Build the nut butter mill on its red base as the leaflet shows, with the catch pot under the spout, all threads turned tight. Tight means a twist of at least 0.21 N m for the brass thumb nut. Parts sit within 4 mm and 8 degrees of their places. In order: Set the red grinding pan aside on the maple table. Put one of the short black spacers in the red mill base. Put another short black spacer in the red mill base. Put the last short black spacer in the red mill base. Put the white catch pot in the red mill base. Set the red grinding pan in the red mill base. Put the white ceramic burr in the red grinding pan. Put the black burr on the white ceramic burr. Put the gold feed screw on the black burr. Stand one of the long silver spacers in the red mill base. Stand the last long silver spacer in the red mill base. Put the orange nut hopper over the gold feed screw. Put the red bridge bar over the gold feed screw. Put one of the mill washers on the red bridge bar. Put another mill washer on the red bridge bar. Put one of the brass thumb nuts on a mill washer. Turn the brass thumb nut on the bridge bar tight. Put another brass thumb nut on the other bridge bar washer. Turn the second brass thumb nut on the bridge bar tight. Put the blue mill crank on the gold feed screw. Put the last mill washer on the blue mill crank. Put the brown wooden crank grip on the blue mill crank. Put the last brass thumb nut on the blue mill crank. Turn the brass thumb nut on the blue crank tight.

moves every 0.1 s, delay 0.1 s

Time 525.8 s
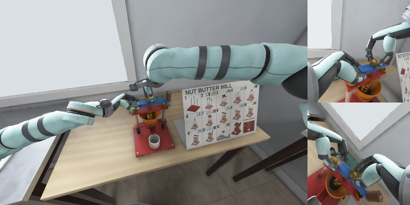C541 R491568337500600500473500596019t506522604i519554605m503554605e568520290 L479574333585552510506510401010t512475604i513442605m505462552e376570278 E508533

Rt521535482i497479491
hold
hold
hold
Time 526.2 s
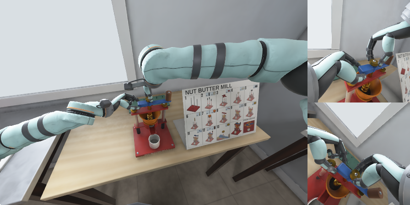C541 R491568337500600500481500598019t505522603i517554605m502554605e566518290 L479574334585552510506510401010t512475604i513441605m505462552e376570278 E508533

hold
Rt513520495i501489497m500496499
Rt499500500i501500500m500499500
Rt500499500i500501500m500501500
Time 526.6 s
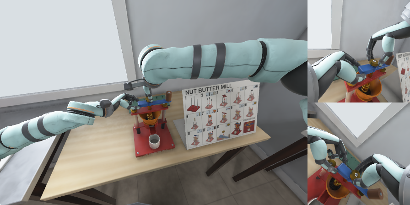C541 R491568337500600500481500598020t505521604i516554605m502554605e566518290 L479574333585552510506510401010t512474604i513441605m505462552e376570278 E508533

Rt501499500i499502500m500502500 Lt501483494
Rt502499500i499502500
Rt503498500i499503500m500502500
Rt506493500i500508500m501508499
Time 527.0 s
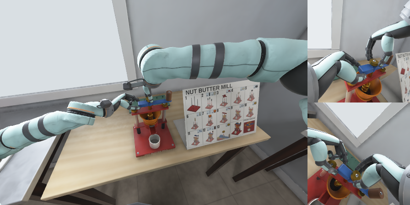C541 R490568337500600500482500598025t503518604i516556605m502556605e566518290 L480574333585552510506510401010t513475604i513441605m505462552e377570278 E508533

R501498498t509494500i501506500m501509499
Rt507497501m501506500
Rt504501501m501501501
Ri501501500
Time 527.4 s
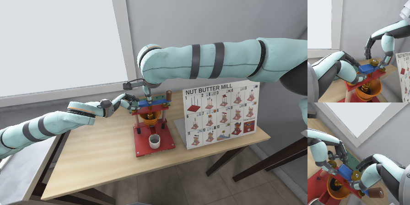C541 R490568337500600500482500598038t512513604i517563605m503564605e566518290 L480574333585552510506511401010t513475604i513442605m505462552e377570278 E508533

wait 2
L501498498
L501498499
L500498499
hold
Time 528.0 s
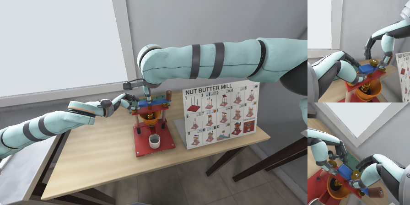C541 R490568337500600500482500598036t512514605i518564605m503563605e566518290 L480574334585552510505510401011t513476604i513443605m505462552e377570279 E508533

hold
hold
L500498500
L500498501
Lt500479493
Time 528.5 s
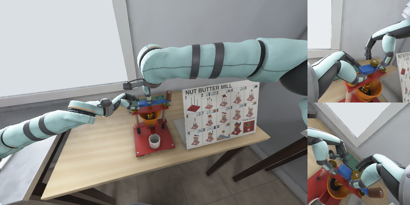C541 R490568337500600500482500598036t512514605i518564605m503563605e566518291 L479574335585552510505510401011t513477604i513444604m505462552e377570279 E508533

hold
hold
L500498500
hold
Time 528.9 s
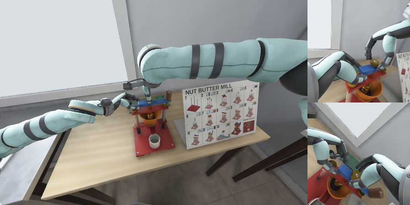C541 R490568337500600500482500598036t512514605i518564605m503563605e566518291 L479574335585552510505510401012t513478604i513445604m505462552e377570279 E508533

hold
R502498499t501501500
R506498499t501505500i500497500m500498500
R514498496t500502500i500498500m500499500
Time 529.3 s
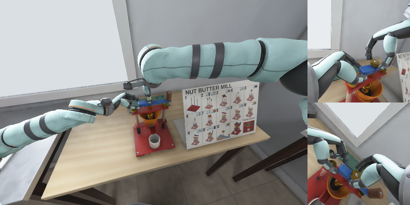C541 R491568337500600500482500598036t512515605i518564605m503563605e566518291 L479574335585552510505510401012t513478605i513445604m505462552e377570279 E508533

R516498492t500505499i500497499m500498499
R495498490t500499500i500501500m500500499
R472498491i500498500m500501500
R473498501i500495500m500501500
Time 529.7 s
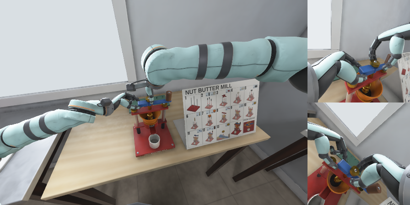C541 R491567335500600500483500598034t513518604i518566605m503563605e568517290 L479574335585552509505510401012t513478605i513445604m505462552e376569279 E508533

R488499512t500499500i500497500m501496500 Lt500477492
R515499515
R534498509m500499500
R529498495 L501498499
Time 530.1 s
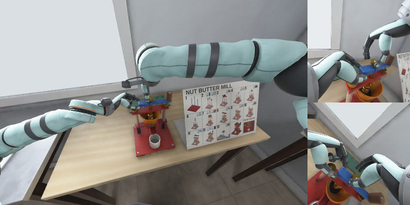C541 R491567339500600500482500598035t519514605i518562605m504562605e565519291 L480574335585552509505510401012t513478605i513445604m505462552e377570279 E508533

R513499484t494504499
R485498483t498502500
R467498489
R471499501
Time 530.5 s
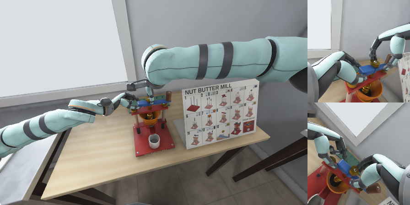C541 R489567335500600500483500598036t512516605i518564606m503565606e565517290 L479574335585552509505510401012t512478604i513445604m505462552e376569279 E508533

R489499512
R516498514
R532498509
R519499498
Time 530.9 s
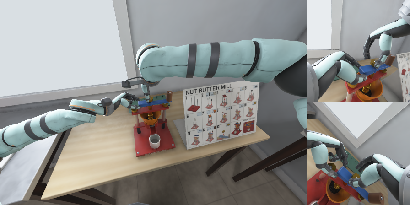C541 R491567339500600500482500598035t518514605i518562605m503562605e565519291 L480574335585552509505510401012t513478604i513445604m505462552e377570279 E508533

R498500491
R491499492
hold
R500499498
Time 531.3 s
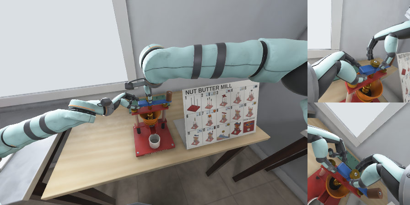C541 R491568338500600500482500598033t512516605i518562605m503562605e567518291 L479574335585552509505510401012t513478604i513445604m505462552e377570279 E508533

hold
hold
Lt501477492i503521492
hold
hold
R501498499
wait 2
L501498497
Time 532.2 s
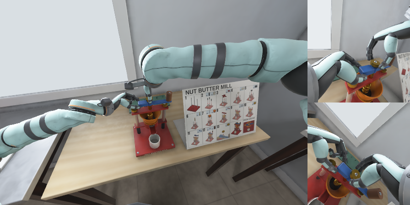C541 R491568338500600500482500598033t512516605i518562605m503562605e567518291 L479574335585552509505510401011t513477604i513444605m505462552e377570279 E508533

L502498495
L502498494
L502498494
R501498498
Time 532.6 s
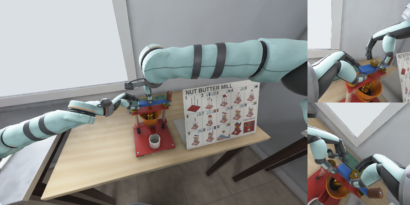C541 R491568337500600500482500598033t512516605i518562605m503562605e567518290 L480574334585552510505510401011t513476604i513443605m505462552e377570278 E508533

Lt501480493i504523491
hold
L501498496
Lt500485495i502518494
L502498498t500495499i500506499
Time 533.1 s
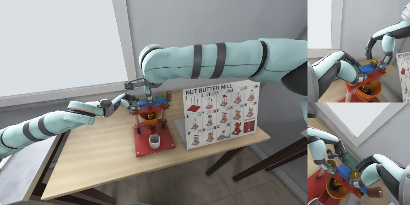C541 R491568337500600500482500598033t512516605i518562605m503562605e567518290 L480574334585552510506510401011t514476604i514443605m505462552e377570278 E508533

L501498499t499500500i499500500
Lt500501500i500499500
Lt500501500i501498500
L501499500t500502500i501498500
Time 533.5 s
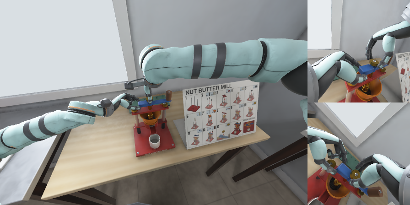C541 R491568338500600500482500598033t512516605i518562605m503562605e567518291 L480574334585552510505511401014t513478605i513441605m505462552e377570279 E508533

Lt499507500i500495500m500500502
Lt499513499i499491500m500501505
Lt499510500i499494500m500502506
Lt500505500m500501506
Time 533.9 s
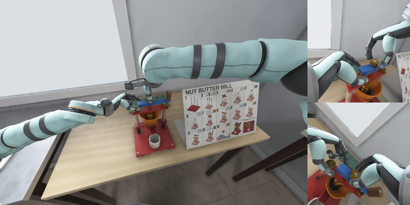C541 R491568338500600500482500598033t512516605i518562605m503562605e567518291 L480574334585552510505510401027t512488604i513433605m505464557e377570279 E508533

R501497498t500498500i500503500m500502500 L500497498m500500505
R502489499t500492500i500508500m500508500 L493493497t501506500i500494500
R506481500500499501500t500487500i500513500m500513500 L485489497
R520478504499496505500 L475484499501502502500t500505500m500500501
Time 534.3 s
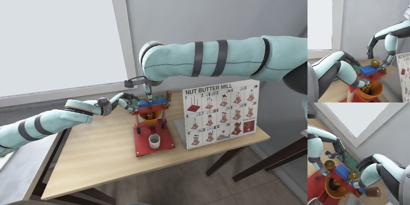C541 R492565338500600500482500598042t512512605i518567605m503567605e567518290 L477573334585552510505510401033t513492605i513430605m505464561e375568277 E508533

R536480510499493509500 L469480501502505506500
R547482513499491511500 L468478505503507510500
R552483515498489512500 L468478509504509513500
R553484516498489513500 L466480512504510514500
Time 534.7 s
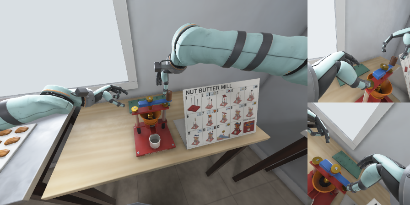C541 R507557343487599498471498596059t512503605i518575605m503575605e583521287 L463565336579561505495514401037t513495604i513427605m505464562e369547267 E508533

R551485516498490512500 L464482512504510514500
R551488516499490512500 L464487510505511514500
R551493516499489512500 L465491509505511514500
R548501515498489511500 L468499508504510514500
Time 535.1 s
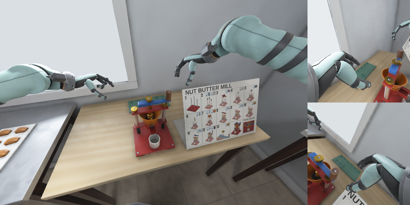C541 R532551351467594491455493589059t512503605i518575605m503575605e602534280 L445559342563577498475518405037t513495605i513427605m505464562e368536261 E508533

R543507513498491510500 L473505507503509512500
R531510509499494508500 L480508505503507509500
R519508505500496505500 L487508502502505506500
R509504501 L493504499501502503500
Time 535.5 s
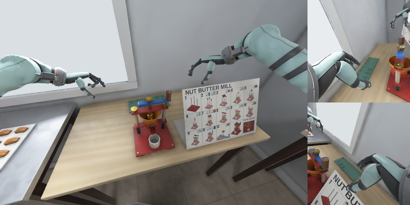C541 R545555355457589485448489584059t512503605i518575605m503575605e605541279 L436562345552585496463518409037t513495605i513427605m505464562e368538262 E508533

hold
hold
hold
L501499499
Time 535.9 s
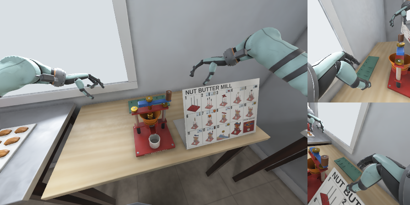C541 R546555355457589485447488584059t512503605i518575605m503575605e605543279 L434563345551586495462518409037t513495605i513427605m505464562e368539262 E508533

hold
hold
hold
hold
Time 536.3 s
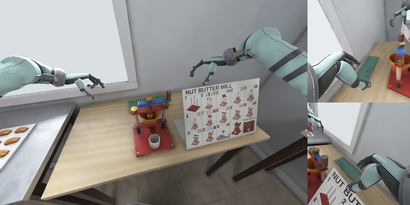C541 R546555355457589485447488584059t512503605i518575605m503575605e605543279 L435563345551586495462518409037t513495605i513427605m505464562e368539262 E508533

hold
hold
hold
hold
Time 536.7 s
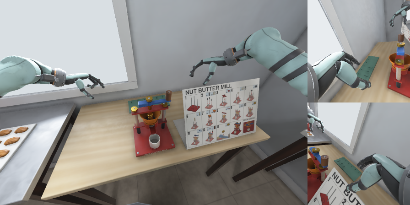C541 R546555355457589485447488584059t512503605i518575605m503575605e605543279 L435563345551586495462518409037t513495605i513427605m505464562e368539262 E508533

hold
hold
hold
hold
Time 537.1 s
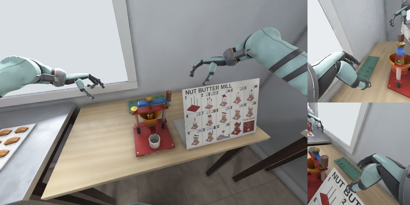C541 R546555355457589485447488584059t512503605i518575605m503575605e605543279 L435563345551586495462518409037t513495605i513427605m505464562e368539262 E508533

done
